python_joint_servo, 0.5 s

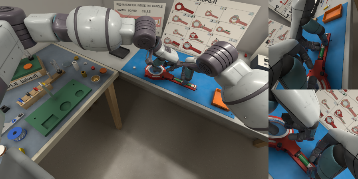R joints 81 32 -59 116 34 -88 52, 693 -3 27, -1 0 -100, 97 24 -1, 15, tips 22 39 153, 30 73 154, 6 76 154. L joints 106 54 -87 119 62 -53 14, 680 112 47, 15 10 -98, -59 81 -1, 10, tips 23 -37 133, 27 -80 136, 8 -55 93. Torso joints 419. Base. Camera 205 34 500, 53 27 -80, 46 -89 0
right.servo_j([1.414, 0.553, -1.035, 2.021, 0.602, -1.542, 0.903])
right.gripper.move(0.015)
right.move_thumb(0.022, 0.039, 0.153)
right.move_index(0.030, 0.073, 0.154)
right.move_middle(0.006, 0.076, 0.154)
left.servo_j([1.855, 0.947, -1.516, 2.075, 1.083, -0.924, 0.242])
left.gripper.move(0.010)
left.move_thumb(0.023, -0.037, 0.133)
left.move_index(0.027, -0.080, 0.136)
left.move_middle(0.008, -0.055, 0.093)
torso.move(0.419)
base.move(0.000, 0.000, 0.000)

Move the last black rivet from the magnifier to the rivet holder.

right.servo_j([1.401, 0.552, -1.046, 2.004, 0.590, -1.527, 0.896])
right.gripper.move(0.011)
right.move_thumb(0.021, 0.047, 0.151)
right.move_index(0.030, 0.082, 0.156)
left.servo_j([1.837, 0.936, -1.518, 2.087, 1.049, -0.927, 0.272])
left.gripper.move(0.008)
left.move_thumb(0.024, -0.038, 0.133)
left.move_index(0.026, -0.078, 0.136)
